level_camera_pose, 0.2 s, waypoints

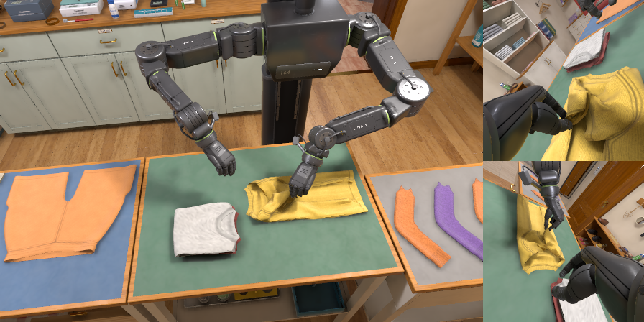R -77 768 606, 0 100 0, 77 0 -64, 10, tips 12 24 105, 13 55 105, 6 36 63, -8 34 56, -18 33 50. L 134 843 563, -8 99 -12, 56 14 81, 0, tips 11 -32 105, 14 -43 106, 6 -38 53, -9 -36 47, -18 -35 43. Base. Camera 1695, -3 77 64, 100 4 0
R481692402500600500577500436010t500500500i500500500m500500500r500500500l500500500 L533711391492599488556514581000t500500500i500500500m500500500r500500500l500500500 B500500500

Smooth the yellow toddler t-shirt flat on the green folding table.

Rm500500499 L535711394492599488556514582000t504478491i504519491l501501501
